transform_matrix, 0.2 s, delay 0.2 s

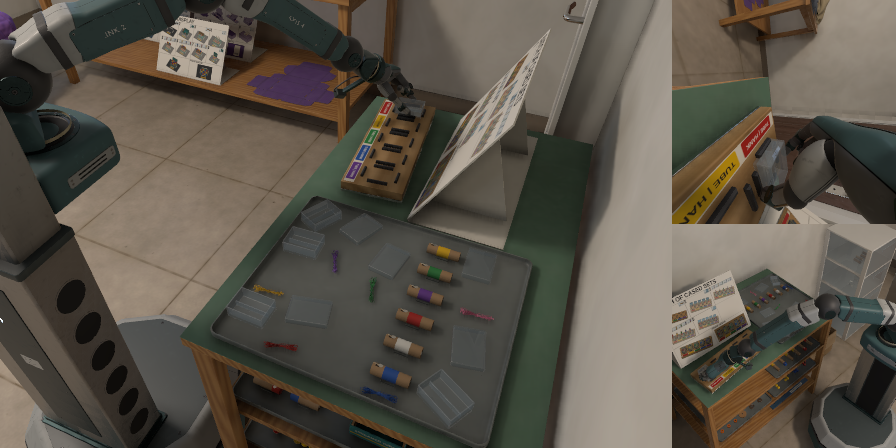R 676 -512 50, 5 -69 -72, 100 7 0, 33, tips 15 13 124, 15 79 125, 6 43 71. Base. Camera -452 -772 694, 68 28 -68, 38 -93 0
matrix: -0.048 0.997 0.053 0.676 0.722 0.072 -0.689 -0.512 -0.691 0.005 -0.723 0.050; gripper: 0.033; thumb: 0.015 0.013 0.124; index: 0.015 0.079 0.125; middle: 0.006 0.043 0.071
base: 0.000 0.000 0.000

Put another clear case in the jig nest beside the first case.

matrix: -0.004 1.000 0.023 0.638 0.739 0.019 -0.674 -0.512 -0.674 0.014 -0.738 0.082; gripper: 0.034; index: 0.015 0.080 0.125; middle: 0.006 0.043 0.074
